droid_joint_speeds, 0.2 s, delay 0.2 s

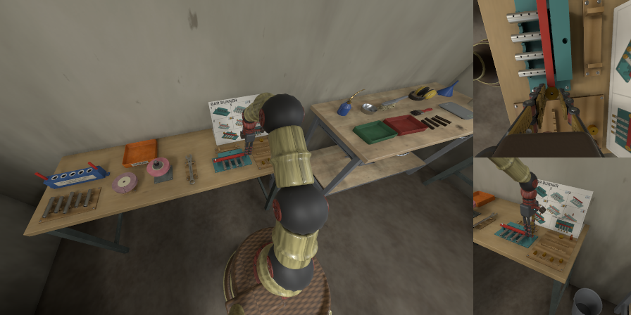R joints 13 24 30 77 0 48 -95, 654 -147 67, 0 0 -100, 99 -15 0, 27. Torso joints 213. Camera 51 162 841, 58 -23 -78, -36 -93 0

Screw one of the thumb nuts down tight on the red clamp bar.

[0.00, 0.01, 0.00, -0.01, -0.01, 0.01, 2.09, 0.83, 0.000]
